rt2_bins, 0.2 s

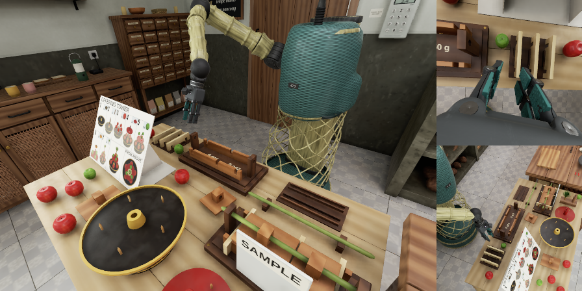R 760 -193 136, 37 -2 -93, -4 -100 0, 36. Base. Camera 1211 587 540, -52 -66 -54, -76 64 -5

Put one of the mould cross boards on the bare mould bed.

0 122 105 109 128 129 157 174 128 128 128
